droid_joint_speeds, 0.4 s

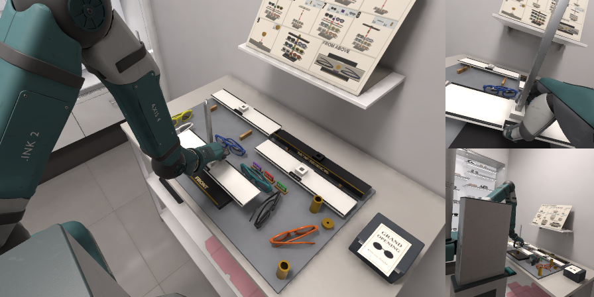R joints 77 39 135 -44 34, 197 -469 109, 39 -22 -89, -24 -96 13, 50, tips 15 10 124, 21 73 125, 4 77 125. Torso joints 719. Base. Camera -258 -165 712, 55 -43 -71, -65 -76 -3

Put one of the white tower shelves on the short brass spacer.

[0.00, 0.19, -0.07, -0.12, 0.00, 0.63, 0.000, 0.000, 0.000, 0.000, 0.000, 0.000, 0.000, 0.000, 0.000, 0.000, 0.000, 0.000, 0.000]
